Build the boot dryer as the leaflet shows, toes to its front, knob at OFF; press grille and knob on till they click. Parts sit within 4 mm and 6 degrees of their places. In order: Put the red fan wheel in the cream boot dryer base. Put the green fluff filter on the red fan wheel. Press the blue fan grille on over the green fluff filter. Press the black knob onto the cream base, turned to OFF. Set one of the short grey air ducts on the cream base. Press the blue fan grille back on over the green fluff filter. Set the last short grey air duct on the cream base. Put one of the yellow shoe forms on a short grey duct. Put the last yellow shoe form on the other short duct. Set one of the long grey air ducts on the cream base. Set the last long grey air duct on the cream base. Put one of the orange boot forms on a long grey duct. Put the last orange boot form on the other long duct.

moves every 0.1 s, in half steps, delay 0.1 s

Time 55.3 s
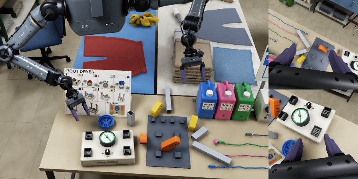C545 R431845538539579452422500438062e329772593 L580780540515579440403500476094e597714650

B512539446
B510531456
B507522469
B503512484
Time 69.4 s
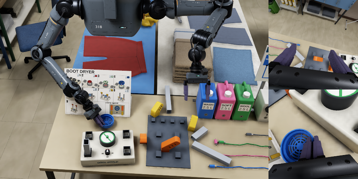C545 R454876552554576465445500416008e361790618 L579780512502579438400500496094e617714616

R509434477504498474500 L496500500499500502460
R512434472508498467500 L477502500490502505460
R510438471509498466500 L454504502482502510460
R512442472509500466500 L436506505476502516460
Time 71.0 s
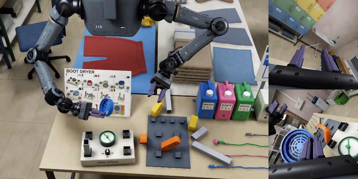C545 R463825526598516485478574436008e362786602 L526784517465520408419445519048e615740611

R508446467526498476500 L425502511485504533500
R506446466528498477500 L425504511486502534500
R507446465529500480500e527508479 L427504509489504533500e445590490
R507444465529500483500 L427506512491504534500e442582491
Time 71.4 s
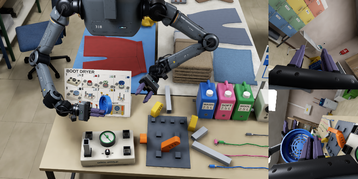C545 R465812517599500487494590456008e369787595 L507785519460498408438427529048e603768608

R508446467529500483500 L430504511491504534500
R505448465529500483500 L427506512493504535500
R504454467529500487500 L428506510495504535500
R506460475522500490500 L429506508498504534500
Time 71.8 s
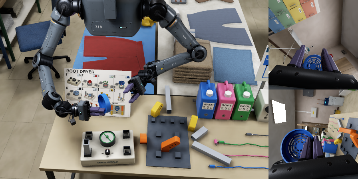C545 R466802511599492487505597475008e372788592 L493785521460484410457417534048e592781608

R503472483516500493500 L436506505499504532500
R502486492509500496500 L447506503499504525500
R500496496 L461502499500502516500
L478500498
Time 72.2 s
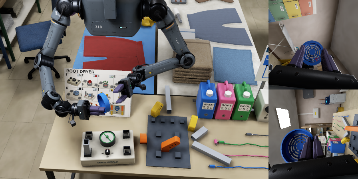C545 R467796508598490486508599486008e375788590 L480787522462474411477410536048e577793608

L494500499501500503500
hold
hold
L492496483500502500500
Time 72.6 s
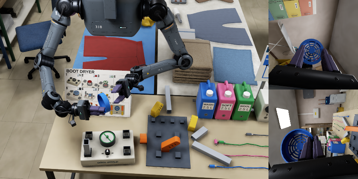C545 R467796508598490486508599486008e375787590 L478787521463473411479409536048e573795608

L480494467
L475492464500502500500
L475494471e482500472
L479498480
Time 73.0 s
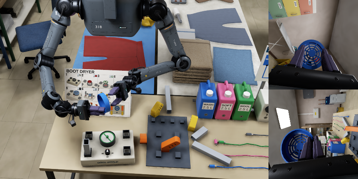C545 R467796508598490486508599485008e374787590 L474785515462473412480409537048e570795604

L482498487
L488500493
hold
L500500500
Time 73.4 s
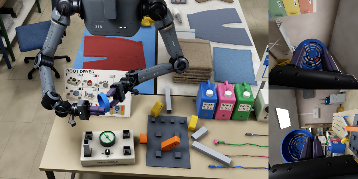C545 R467797508598490486508599486008e375787590 L471785512461473412479409537048e567796601

L500500500500500500460
L500500500500500500460
L500500500500500500460
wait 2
L500500500500500500466
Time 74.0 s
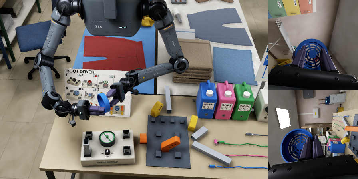C545 R467797508598490486508599486008e375787590 L471785512461473412479409536034e567796601

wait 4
R500500500500500500524
hold
hold
hold
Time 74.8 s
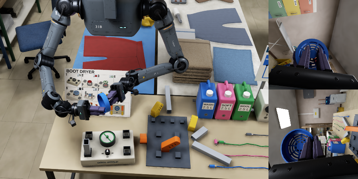C545 R467796508598489486509599485008e375787590 L471785512461473412479409536023e567796601

hold
hold
R485500493
R460500481
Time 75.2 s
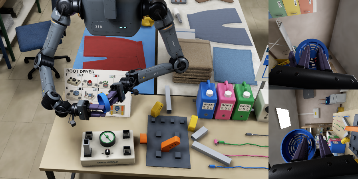C545 R467796508598489486508599485032e375787590 L471785512461473412479409536023e567796601

R445502478493502503500
R449506492481506507500
R456510503473508514500
R460512508471510517500
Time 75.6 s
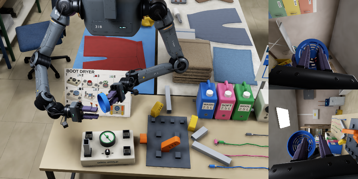C545 R457797504598491484505598479032e370784589 L471785512461473412479409537023e567796601

R463510508470512519538 L499508502499502495500
R463512510471512520500 L496522502499504483500
R465512511473510521500 L495534501499504474500
R465512511475510525500e467494539 L492542502499506467500
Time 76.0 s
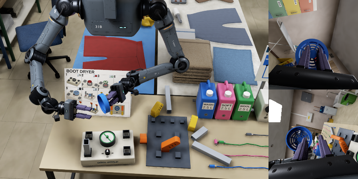C545 R447800507597502476487588455035e359781597 L470788513458477413472411537023e569794600

R465512511477512526500 L489546503500506465500
R465514511479512527500 L491548504501506463500
R462514512481510528500 L491548504503508464500
R462512512481510531500 L492548502505508465500
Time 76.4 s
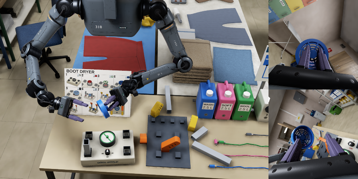C545 R440803509593515468468577444070e353780604 L469797513450488414454420538023e572793598

R464514513483512532500 L492548502505506465500
R462514512486512531500 L493548503505506465500
R462514512487510532500 L493550503506506464500
R462514512491510534500 L495550501507506465500
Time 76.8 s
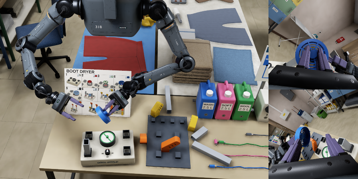C545 R431806512583533456445556438070e344773613 L467810514444508417434436539023e575789595

R461514514494512534500 L493548503509506466500
R461514514495512535500 L495548504509508466500
R461516514497510536500 L495550504509508466500e498488476
R461514514500510535500 L496550502509506466500
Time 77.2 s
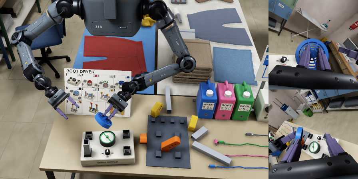C545 R423809514570549448429538441070e339767617 L465819515444525421422451539023e576788592

R460514516503512534500 L496548502511506467500
R459514517504512535500 L494548506514506466500
R460514516505510534500 L497550505514506466500
R460514516509510531500 L498550503514506466500
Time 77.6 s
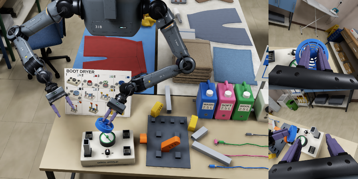C545 R414812518550566443417517447070e336761618 L465830515450546426413469539023e574787587

R465512516511510528500 L499548506515506467500
R472508511507508523500 L500546504515506467500
R484506507505504515500 L500548504517506468500
R495502504 L499546506518506471500
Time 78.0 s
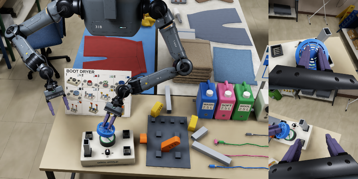C545 R406815521530577444411502454070e335759616 L464841516461565435410487541023e569787583

L500542504515506476500
L501538503510504483500
L501526503506502490500
L499510502
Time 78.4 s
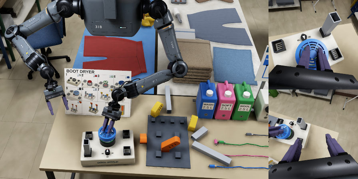C545 R406815521528579445411500455070e335759615 L464851517472578444410499544023e562789581

hold
hold
L499508497
L500518496
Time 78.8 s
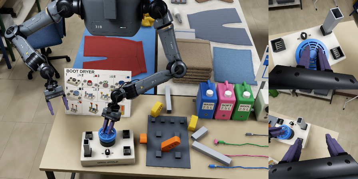C545 R406815521528579445411500454070e335759615 L464853517473579445410500544023e561789581

L499522497499500502500
L500522500
L499514502
hold
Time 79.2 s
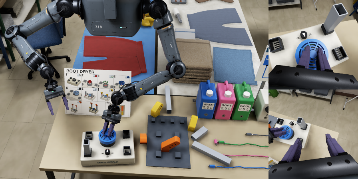C545 R406815521528579445411500454070e335759615 L464857517473578444410500544023e560789580

L501500498
hold
L500502500
L500508500
L500514500
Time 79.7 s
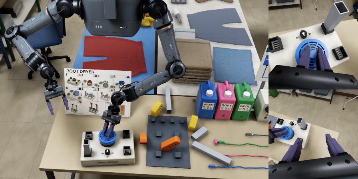C545 R406815521528579445411500454070e335759615 L464858517472578444410500544023e560790580

L502524501
L502530501
L502530501
hold
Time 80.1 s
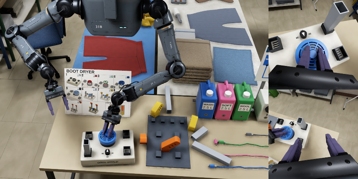C545 R406815521528579445411500454070e335759615 L464858517472578443410500544023e560789580

hold
L502514501
L502500501
L502496501
hold
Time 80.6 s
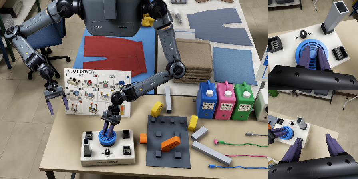C545 R406815521528579445411500454070e335759615 L464858517472578444410500544023e560789580

hold
hold
L500494500500500500514
hold
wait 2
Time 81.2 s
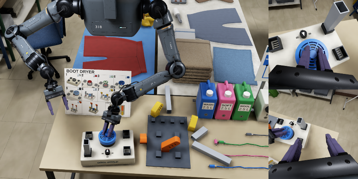C545 R406815521528579445411500454070e335759615 L464858517472578444410500544023e560789580

L503500502
hold
hold
hold
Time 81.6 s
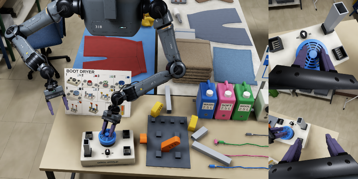C545 R406815521528579445411500454070e335759615 L464857517472578444410500544037e560789580

R500502500 L500472500
L503438499500498500500
R503502499 L510412499500492500500e514500511
L518404504501486498534e509508520
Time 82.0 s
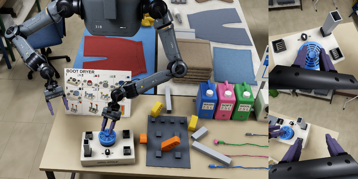C545 R406815521528579445411500454070e335759615 L465848517473578444410500543037e562789580

R500500500 L524400507501484498500e501516529
L531400507500482500500e493528542
L551412512500482500500
L571428518501482498500
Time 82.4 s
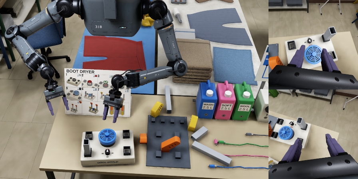C545 R406815521528579445411500454070e335759615 L471826519480578441405500532055e562792587

L590448522501482498500
L599466523500482500500
L604480526500482500500
L607490528501482498500
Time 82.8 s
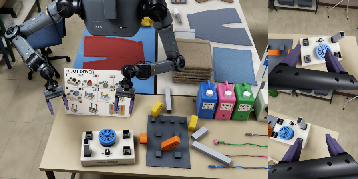C545 R406815521528579445411501454070e335759615 L491816524488578439402500519071e563799606

L607496528501482498500
L605500527500482500500
L604500526500482500500
L598500524501482498500
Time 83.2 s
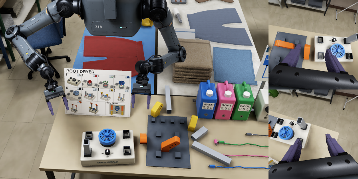C545 R406815521528579445411501454070e335759615 L514815530496579439400500506071e567799627

L579500520501486498500
L557498514498490499500
L531500507
hold
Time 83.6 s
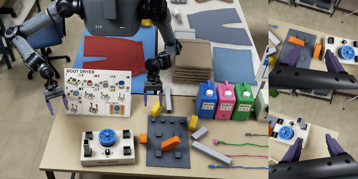C545 R406815521528579445411501454070e335759615 L530815535502579438400500497071e563798644

hold
hold
B500500501
B501504510
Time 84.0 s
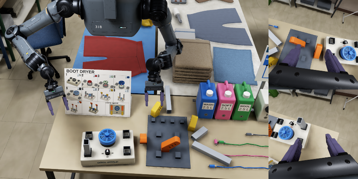C545 R406815521528579445411500454070e335759615 L530815534503579438400500496071e563798644

B502511525
B502518542
B502524555
B503527562
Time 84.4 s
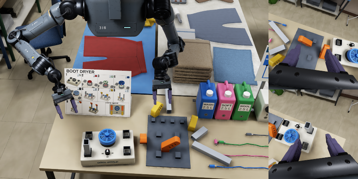C545 R423815514533579448416500446070e341759604 L545815539508579439401500487071e567798650

B503527563
B503525558
B503521548
B502515534
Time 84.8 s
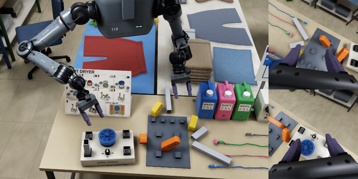C545 R458815506542579455427500432070e362759579 L573815553519579441405500469071e574798666

B501507517
B501503510
B504506519
B507513536
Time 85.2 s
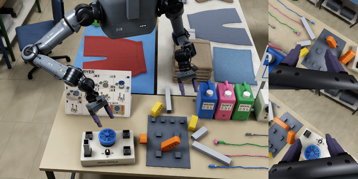C545 R470815504545579458432500427070e373759568 L582815559523579443407500462071e577798674

B510520551
B512524561
B512524564
B511523561
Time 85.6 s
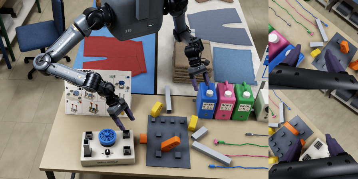C545 R501815501551579466444500417070e390759552 L603815572532579447414500449071e579798683

B510520553
B508515540
B504509524
B502504511
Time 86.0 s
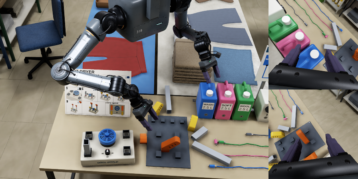C545 R530815502556579474457500410070e415759535 L620815588539579452423500437071e580798695

B504504514
B509508529
B513513545
B516517557
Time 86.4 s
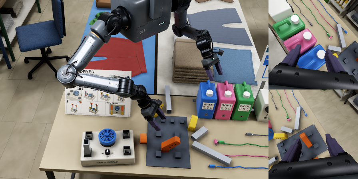C545 R542815503557579478463500407070e424759529 L626815595542579455427500432071e580798698

B518520563
B518520564
B517518558
B514514547
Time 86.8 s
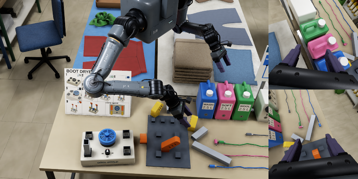C545 R578815510561579489481500402070e456759513 L644815616550579464441500419071e577798709

B509509532
B504504515
B503502510
B508504521
